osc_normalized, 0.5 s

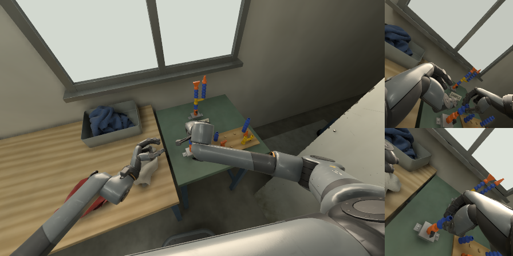R 543 -81 945, 6 -2 -100, 100 8 6, 8, tips 17 34 123, 24 58 124, 6 60 125, -14 43 56. L 488 68 995, 34 -92 -18, -94 -35 0, 33, tips 17 -22 124, 26 -72 125, 6 -72 125, -13 -40 67. Base. Head -10 51. Camera 125 -13 1542, 62 -11 -78, -17 -98 0

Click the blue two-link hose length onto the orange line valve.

[0.007, -0.012, -0.124, 0.002, 0.014, 0.000, 1.00, -0.004, -0.016, 0.003, 0.006, 0.005, 0.002, 0.000, 0.000, 0.000, 0.000, 0.000, 0.000, 0.000, 0.000, 0.000, 0.000, 0.000, 0.000, 0.31, 0.000, 0.000, 0.000, 0.000, 0.000, 0.000, 0.000, 0.000, 0.000, 0.000, 0.000, 0.000, 0.000, 0.000, 0.000, 0.000, 0.000]
